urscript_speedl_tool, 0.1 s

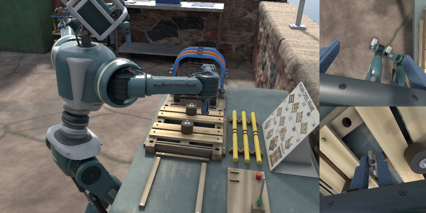R 231 702 1428, 0 100 0, -52 0 -85, 15. L -210 468 1789, 0 100 -1, 80 -1 -61, 110. Base. Camera 826, 1 43 90, 100 -2 0

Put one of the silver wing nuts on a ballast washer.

speedl(in_tool([-0.182, -0.133, -0.031, 0.00, 0.00, 0.00]), a=5) # right
rq_move(254) # right
speedl(in_tool([0.000, 0.000, 0.000, 0.00, 0.00, 0.00]), a=5) # left
rq_move(0) # left
set_base([0.000, 0.000, 0.00])
